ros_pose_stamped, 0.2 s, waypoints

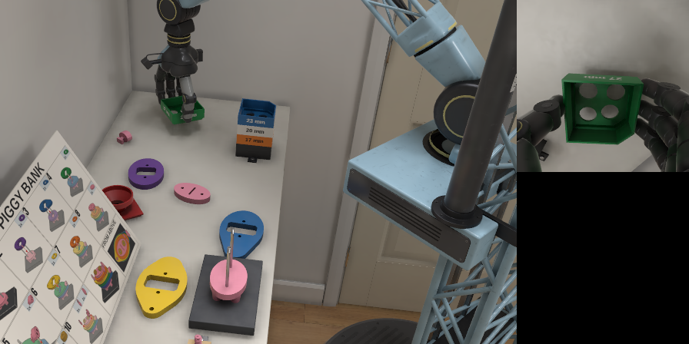R 776 214 72, 0 0 -100, 97 -24 0, 86, tips 0 -57 176, 30 52 178, 0 52 178, -30 52 178. Camera -437 1072 866, 59 -58 -56, -66 -75 7
pose: {position: {x: 0.7760, y: 0.2143, z: 0.0724}, orientation: {x: 0.789, y: 0.615, z: 0.000, w: 0.000}}
gripper: {position: 0.0863}
thumb: {thumb_x: 0.0000, thumb_y: -0.0574, thumb_z: 0.1762}
index: {index_x: 0.0303, index_y: 0.0522, index_z: 0.1781}
middle: {middle_x: 0.0000, middle_y: 0.0522, middle_z: 0.1782}
ring: {ring_x: -0.0303, ring_y: 0.0521, ring_z: 0.1782}

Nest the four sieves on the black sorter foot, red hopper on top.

pose: {position: {x: 0.7580, y: 0.2063, z: 0.1206}, orientation: {x: 0.803, y: 0.596, z: 0.000, w: 0.001}}
gripper: {position: 0.0714}
thumb: {thumb_x: 0.0000, thumb_y: -0.0353, thumb_z: 0.1742}
index: {index_x: 0.0303, index_y: 0.0382, index_z: 0.1770}
middle: {middle_x: 0.0000, middle_y: 0.0390, middle_z: 0.1773}
ring: {ring_x: -0.0303, ring_y: 0.0392, ring_z: 0.1774}
